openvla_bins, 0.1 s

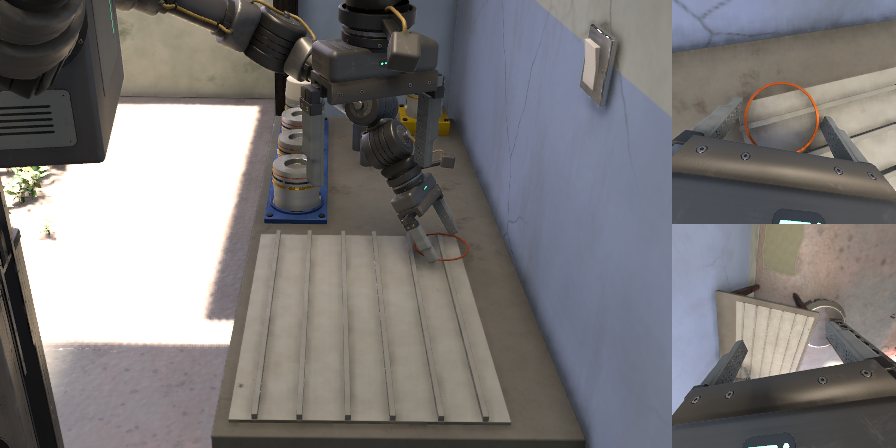R 35 -61 730, -2 88 47, -90 19 -39, 110. L 198 33 1377, 50 85 17, -44 41 -80, 109. Base. Camera 700, 2 -88 -47

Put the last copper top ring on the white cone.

128 128 128 128 128 128 255 128 128 128 128 128 128 253 128 128 128
